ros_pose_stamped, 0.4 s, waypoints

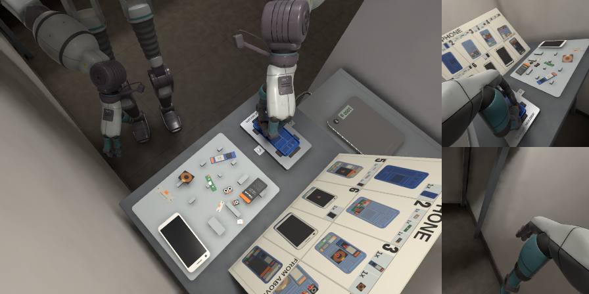R 337 -121 573, 0 1 -100, 82 -57 0, 119, tips 21 -14 152, 30 130 154, 6 130 154. L 595 281 874, 1 -10 -99, -99 12 -3, 0, tips 24 -44 133, 28 -71 135, 9 -55 79. Base. Camera 832 25 1482, -33 19 -93, 38 92 5
right_pose: {position: {x: 0.3372, y: -0.1214, z: 0.5727}, orientation: {x: -0.885, y: -0.465, z: -0.002, w: 0.003}}
right_gripper: {position: 0.1190}
right_thumb: {thumb_x: 0.0213, thumb_y: -0.0136, thumb_z: 0.1519}
right_index: {index_x: 0.0299, index_y: 0.1296, index_z: 0.1536}
right_middle: {middle_x: 0.0058, middle_y: 0.1303, middle_z: 0.1545}
left_pose: {position: {x: 0.5946, y: 0.2807, z: 0.8738}, orientation: {x: 0.663, y: -0.747, z: 0.043, w: 0.028}}
left_gripper: {position: 0.0000}
left_thumb: {thumb_x: 0.0241, thumb_y: -0.0439, thumb_z: 0.1331}
left_index: {index_x: 0.0278, index_y: -0.0707, index_z: 0.1352}
left_middle: {middle_x: 0.0086, middle_y: -0.0551, middle_z: 0.0788}
base: {forward: 0.0000, left: 0.0000, turn_left: 0.000}

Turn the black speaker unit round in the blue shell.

right_pose: {position: {x: 0.3372, y: -0.1213, z: 0.5726}, orientation: {x: -0.885, y: -0.465, z: -0.002, w: 0.003}}
right_thumb: {thumb_x: 0.0212, thumb_y: -0.0135, thumb_z: 0.1519}
right_index: {index_x: 0.0300, index_y: 0.1295, index_z: 0.1536}
right_middle: {middle_x: 0.0057, middle_y: 0.1302, middle_z: 0.1545}
left_pose: {position: {x: 0.5955, y: 0.2813, z: 0.8734}, orientation: {x: 0.819, y: -0.572, z: 0.040, w: 0.012}}
left_thumb: {thumb_x: 0.0248, thumb_y: -0.0503, thumb_z: 0.1303}
left_index: {index_x: 0.0284, index_y: -0.0659, index_z: 0.1328}
left_middle: {middle_x: 0.0086, middle_y: -0.0552, middle_z: 0.0787}
base: {forward: -0.0001, left: 0.0002, turn_left: 0.001}
